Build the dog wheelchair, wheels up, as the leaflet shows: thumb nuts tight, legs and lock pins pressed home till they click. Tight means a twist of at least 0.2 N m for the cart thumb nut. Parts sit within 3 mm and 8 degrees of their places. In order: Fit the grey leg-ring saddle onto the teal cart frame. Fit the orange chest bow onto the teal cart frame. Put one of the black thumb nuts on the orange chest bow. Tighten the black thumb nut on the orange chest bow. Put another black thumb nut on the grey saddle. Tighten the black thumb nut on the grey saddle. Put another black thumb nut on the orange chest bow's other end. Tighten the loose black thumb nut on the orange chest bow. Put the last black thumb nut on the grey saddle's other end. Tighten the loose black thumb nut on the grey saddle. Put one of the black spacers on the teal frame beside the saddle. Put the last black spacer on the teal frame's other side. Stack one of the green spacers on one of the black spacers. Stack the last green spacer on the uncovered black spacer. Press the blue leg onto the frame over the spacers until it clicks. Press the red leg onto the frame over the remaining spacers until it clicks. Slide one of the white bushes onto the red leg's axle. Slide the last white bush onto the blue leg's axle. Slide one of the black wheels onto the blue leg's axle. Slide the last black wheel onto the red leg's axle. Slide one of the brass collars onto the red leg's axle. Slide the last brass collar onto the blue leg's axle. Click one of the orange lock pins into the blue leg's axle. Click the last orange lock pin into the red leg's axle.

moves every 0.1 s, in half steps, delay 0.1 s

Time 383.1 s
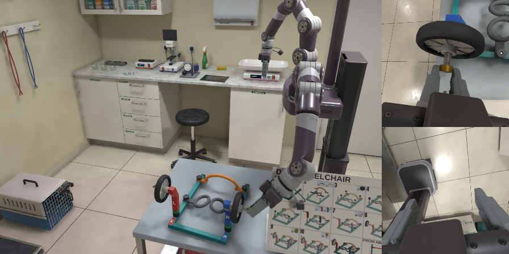C526 R613642730501600499530500596094e635531693 L546683456437577504537526589021e598593504

hold
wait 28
L486498508
L472498512502500499500
L474498512
L484498509
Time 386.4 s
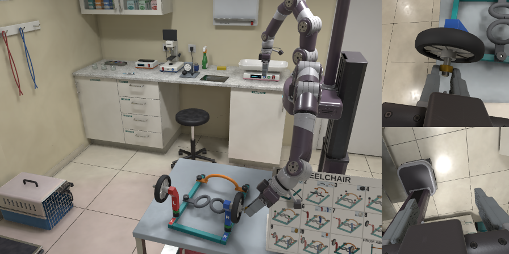C526 R613642730501600499530500596094e635531693 L543683457437578504537525589021e596594504

L493498504
L497498503500500500515
hold
hold
hold
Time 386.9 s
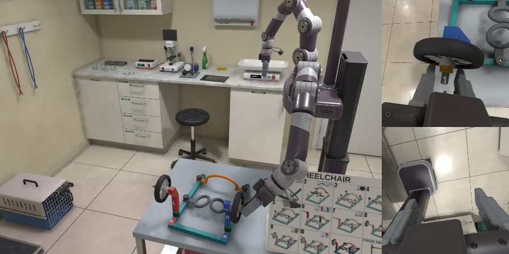C526 R613642730501600499530500596094e635531693 L540683458437578504537525589036e595594505

L504494501
L517480501
L530462502
L536448502499504496500
L537438504498508488500
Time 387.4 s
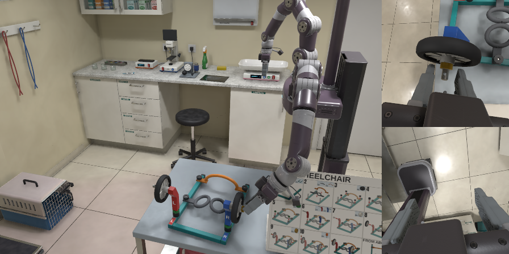C526 R613642730501600500530500596094e635531693 L544678458437578504538525589036e598586505

L528420504498512480500
L519404509497516476500
L524402516496518474500
L535410525498520473500
L556432540498522473500
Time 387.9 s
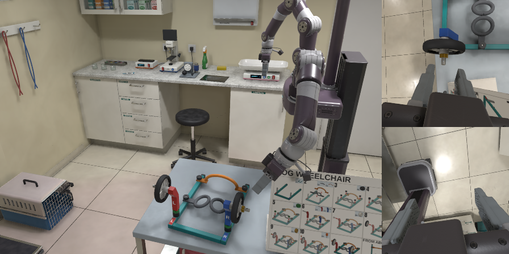C526 R613642730501600500530500596094e635531693 L551657459452587508551521584036e598569510

Re500502500 L578456552498524473500e515430529
L596478563500528473500
L607492570500534471500
L609500572502538470500
L609500572502540472500
